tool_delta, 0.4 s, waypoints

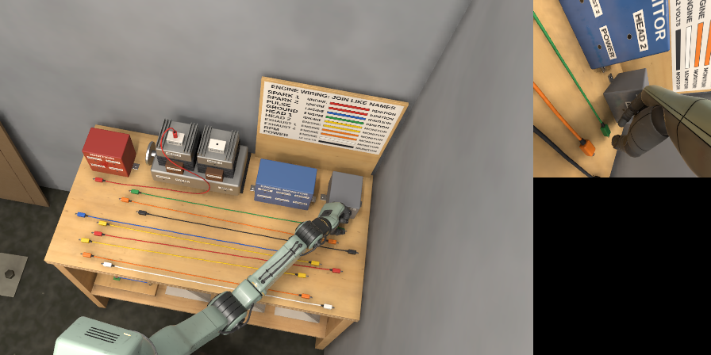R 368 1699 650, 61 79 -8, 17 -3 98, 9, tips 19 36 149, 21 76 150, 8 52 90, -14 48 80. Base. Camera 1746, 5 90 44, 100 -6 0

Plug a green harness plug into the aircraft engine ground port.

R522499524500501500501t500500500i499500500m500500500r500500500 B500500500
